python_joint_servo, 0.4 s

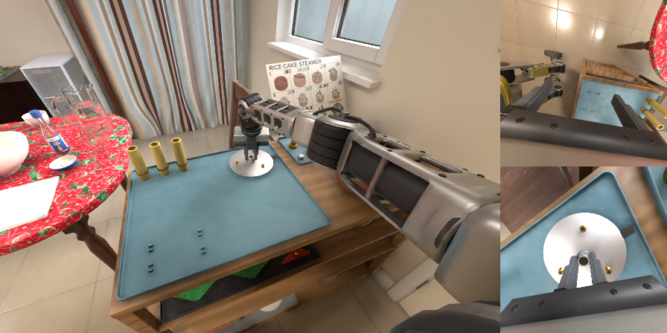R joints 77 14 -78 27 -109 74 -146, 653 -246 41, 17 -6 -98, -35 -94 0, 21. L joints 143 60 -123 124 -61 89 -36, 332 241 273, 0 0 -100, 100 -4 0, 110. Torso joints 378. Base. Head -22 40. Camera 119 -31 480, 71 -28 -65, -37 -93 0
right.servo_j([1.339, 0.250, -1.358, 0.479, -1.910, 1.294, -2.542])
right.gripper.move(0.021)
left.servo_j([2.501, 1.041, -2.151, 2.158, -1.072, 1.558, -0.636])
left.gripper.move(0.110)
torso.move(0.378)
base.move(0.000, 0.000, 0.000)
head.move(-0.376, 0.704)

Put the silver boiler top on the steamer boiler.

right.servo_j([1.370, 0.281, -1.360, 0.548, -1.910, 1.344, -2.481])
right.gripper.move(0.000)
left.servo_j([2.502, 1.043, -2.151, 2.160, -1.072, 1.559, -0.635])
